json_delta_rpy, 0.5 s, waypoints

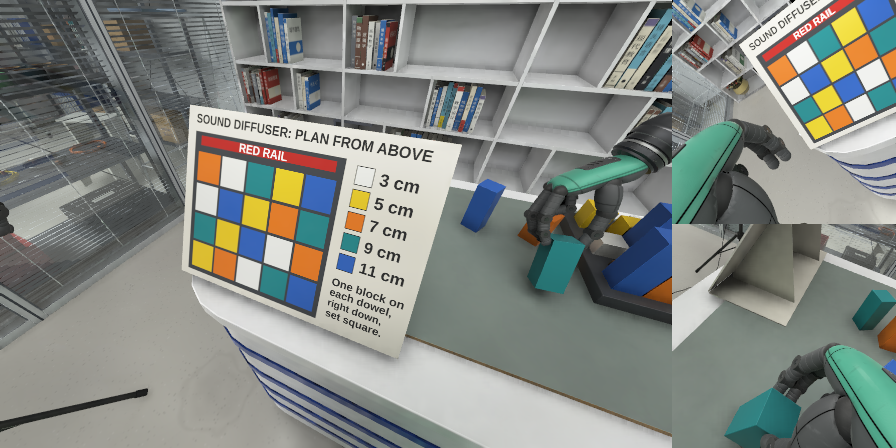R 525 -372 112, -38 5 -92, 33 94 -9, 35, tips 15 20 124, 24 71 126, 6 70 125, -10 43 56, -22 42 51. L 364 313 253, 0 -1 -100, -98 20 0, 62, tips 15 -8 124, 24 -86 125, 6 -86 125, -10 -40 66, -21 -39 60. Base. Head 0 22. Camera 243 0 390, 75 0 -66, 0 -100 0

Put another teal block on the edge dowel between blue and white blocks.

{"right": {"position": {"x": -5.6, "y": 1.0, "z": -1.1}, "rotation": {"roll": -1.1, "pitch": -7.0, "yaw": 0.1}, "grip": 0.21, "thumb": {"thumb_x": 1.0, "thumb_y": 13.2, "thumb_z": -2.6}, "index": {"index_x": -1.0, "index_y": -7.1, "index_z": -1.7}, "middle": {"middle_x": 0.2, "middle_y": -6.6, "middle_z": -2.1}, "ring": {"ring_x": -0.1, "ring_y": 0.2, "ring_z": -0.1}, "little": {"little_x": 0.3, "little_y": 0.0, "little_z": -0.1}}, "left": {"position": {"x": 0.0, "y": 0.0, "z": -0.1}, "thumb": {"thumb_x": 0.0, "thumb_y": 0.1, "thumb_z": 0.0}, "index": {"index_x": 0.0, "index_y": -0.2, "index_z": 0.0}, "middle": {"middle_x": 0.0, "middle_y": -0.2, "middle_z": 0.0}, "ring": {"ring_x": -0.1, "ring_y": 0.0, "ring_z": -0.2}, "little": {"little_x": 0.5, "little_y": -0.1, "little_z": -0.3}}, "base": {"forward": 0.0, "left": 0.2, "turn_left": 0.0}}
